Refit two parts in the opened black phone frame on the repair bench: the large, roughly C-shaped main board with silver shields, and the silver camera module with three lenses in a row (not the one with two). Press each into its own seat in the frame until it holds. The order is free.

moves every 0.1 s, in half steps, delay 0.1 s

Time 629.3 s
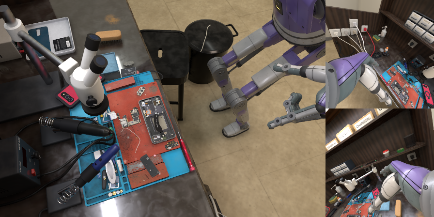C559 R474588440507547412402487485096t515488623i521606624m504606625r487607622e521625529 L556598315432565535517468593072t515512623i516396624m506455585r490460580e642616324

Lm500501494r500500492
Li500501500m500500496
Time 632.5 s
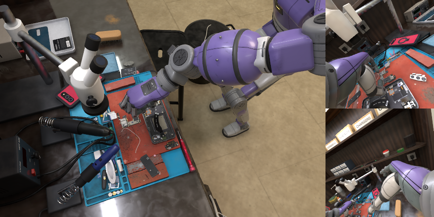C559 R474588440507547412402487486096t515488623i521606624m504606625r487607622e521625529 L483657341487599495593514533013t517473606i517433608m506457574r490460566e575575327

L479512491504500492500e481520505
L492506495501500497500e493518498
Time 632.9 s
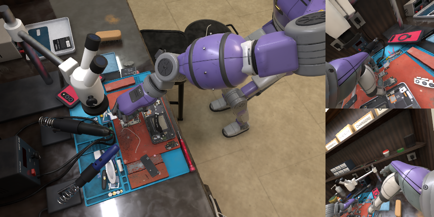C559 R474588440507547412402487485096t515488623i521606624m504606625r487607622e521625529 L479660339493600498594507533013t517473606i517433608m506457574r490460566e569578330

hold
hold
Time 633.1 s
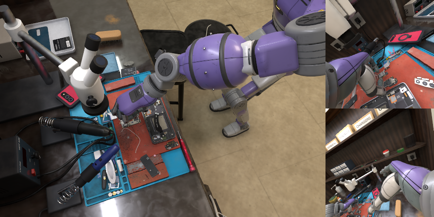C559 R474587440507547412402487485096t515488623i521606624m504606625r487607622e521625529 L479660339493600498594507533013t517473606i517433608m506457574r490460566e569578330

L500502500501500497500
L499506503503498490500e492508503
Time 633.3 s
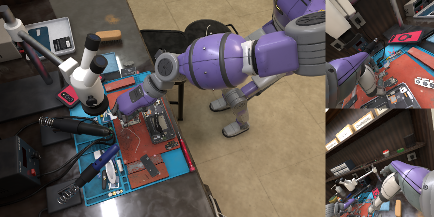C559 R474587440507547412402487485096t515488623i521606624m504606625r487607622e521625529 L479660339493600498594507533013t517473606i517433608m506457574r490460566e569578330

L498512505505498483500e486520503
L496518506507500478500e477524508
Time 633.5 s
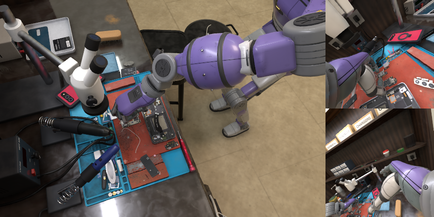C559 R474588440507547412402487485096t515488623i521606624m504606625r487607622e521625529 L479661339498600499594502534013t517473606i517433608m506457574r490460566e568579330

L496520508509500478500e476528509
L498522507508500482500e479528508
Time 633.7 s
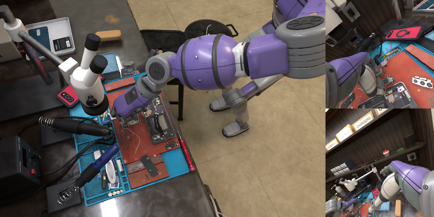C559 R474588440507547412402487485096t515488623i521606624m504606625r487607622e521625529 L479663340507600502594493534013t517473606i517433608m506457574r490460566e566581331

L499518503503500490500e488518502
L501510502
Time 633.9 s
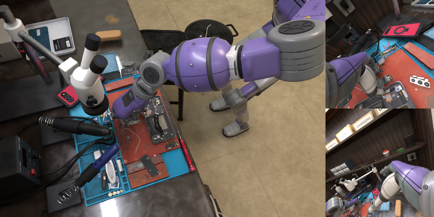C559 R474588440507547412402487485096t515488623i521606624m504606625r487607622e521625529 L479666341513599505593486534013t517473606i517433608m506457574r490460566e564584332

L501504502500500500500
hold
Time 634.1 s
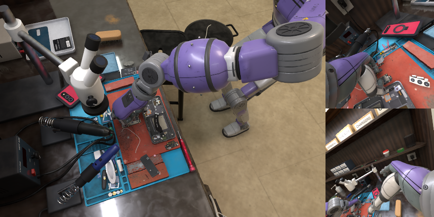C559 R474587440507547412402487485096t515488623i521606624m504606625r487607622e521625529 L479666341513599504593486534013t517473606i517433608m506457574r490460566e563585332

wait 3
L500502500
hold
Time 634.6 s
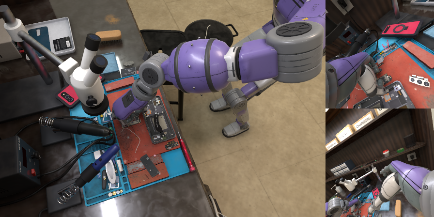C559 R474587440507547412402487485096t515488623i521606624m504606625r487607622e521625529 L479666341513599505593486534013t517473606i517433608m506457574r490460566e563586332

L500502500
L500502500
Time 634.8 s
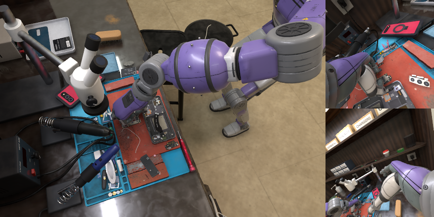C559 R474588440507547412402487485096t515488623i521606624m504606625r487607622e521626529 L479667341513599505593486534013t517473606i517433608m506457574r490460566e563586332

L499504498
L502504493
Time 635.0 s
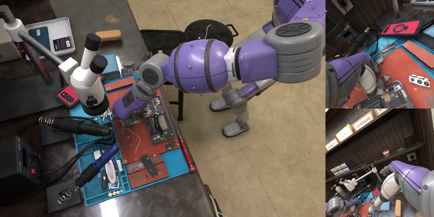C559 R474588440507547412402487485096t515488623i521606624m504606625r487607622e521626529 L479667341513599505593486534013t517473606i517433608m506457574r490460566e563586332

L504504488i500499500
L506504481
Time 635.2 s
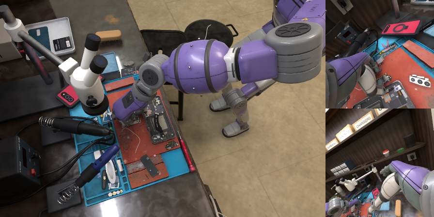C559 R474588440507547412402487485096t515488623i521606624m504606625r487607622e521625529 L479667341513599505593486534013t517473606i517434608m506457574r490460566e563586332

L507504478
L508502476
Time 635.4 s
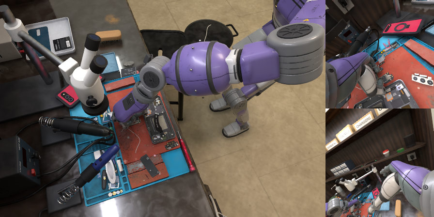C559 R474587440507547412402487485096t515488623i521606624m504606625r487607622e521625529 L479667339513599505593486534013t517473606i518434607m506457574r490460566e564586331

L508504476i499498501
L505504485
